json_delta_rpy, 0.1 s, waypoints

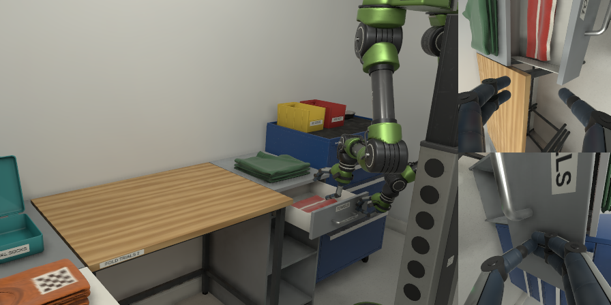R 292 -161 719, 83 -1 -55, 55 -1 83, 0, tips 0 -5 145, 12 4 145, -12 3 146. L 299 126 887, 71 -1 -70, -70 1 -71, 70, tips 0 44 146, 12 -43 147, -12 -43 147. Base. Camera -672 1460 1497, 73 -62 -28, -64 -77 3

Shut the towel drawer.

{"right": {"position": {"x": 30.5, "y": -0.3, "z": -0.8}, "rotation": {"roll": 0.0, "pitch": 1.7, "yaw": -0.2}, "thumb": {"thumb_x": 0.0, "thumb_y": 1.2, "thumb_z": -1.0}, "index": {"index_x": 0.0, "index_y": 1.5, "index_z": 0.3}, "middle": {"middle_x": 0.0, "middle_y": -1.0, "middle_z": -0.3}}, "left": {"position": {"x": 0.4, "y": -0.1, "z": -0.1}, "grip": 0.56, "thumb": {"thumb_x": 0.0, "thumb_y": -0.3, "thumb_z": 0.0}, "index": {"index_x": 0.0, "index_y": 0.3, "index_z": 0.0}, "middle": {"middle_x": 0.0, "middle_y": 0.3, "middle_z": 0.0}}, "base": {"forward": -0.2, "left": -0.7, "turn_left": 0.0}}
